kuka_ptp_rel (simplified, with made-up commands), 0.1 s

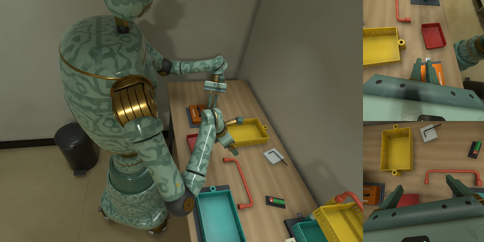R joints 20 39 -36 133 57 -112 -99, 419 -198 157, 54 6 -84, 12 -99 1, 110. L joints 38 14 -29 84 113 -125 148, 443 56 134, -26 -60 -75, -91 40 -1, 13. Torso joints 389. Base. Camera 40 -667 861, 22 65 -73, 96 -25 7

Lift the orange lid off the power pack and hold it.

R: PTP_REL {A1 -0.02, A2 0.05, A3 0.03, A4 -0.02, A5 0.00, A6 0.09, A7 -0.05}
SET_base({forward -0.8, left -8.4, turn_left 3.14})
